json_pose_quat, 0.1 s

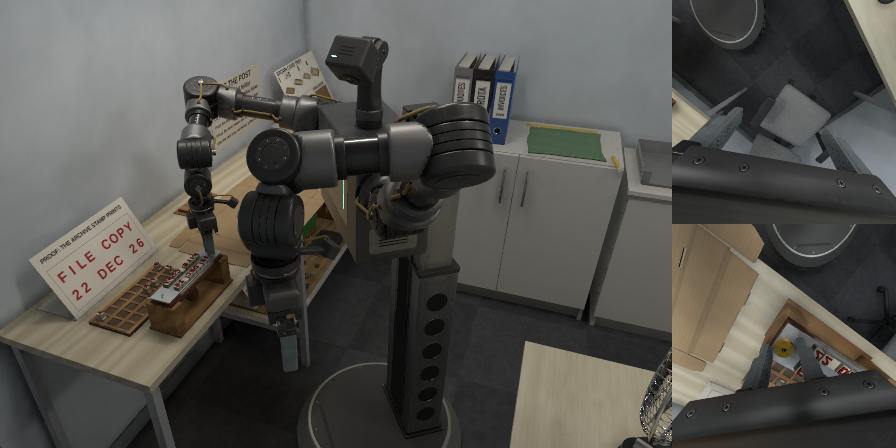R 463 -180 125, 0 0 -100, -18 98 0, 34. L 354 525 396, 0 0 -100, 0 100 0, 110. Base. Camera 423 1150 976, -21 -83 -52, -97 25 -2
{"right": {"position": [0.463, -0.180, 0.125], "rotation": [0.001, -0.092, 0.996, 0.000], "gripper": 0.034}, "left": {"position": [0.354, 0.525, 0.396], "rotation": [0.000, 0.000, -1.000, 0.000], "gripper": 0.110}, "base": [0.000, 0.000, 0.000]}

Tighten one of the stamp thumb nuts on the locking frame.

{"right": {"position": [0.463, -0.179, 0.125], "rotation": [0.001, -0.174, 0.985, 0.000]}}
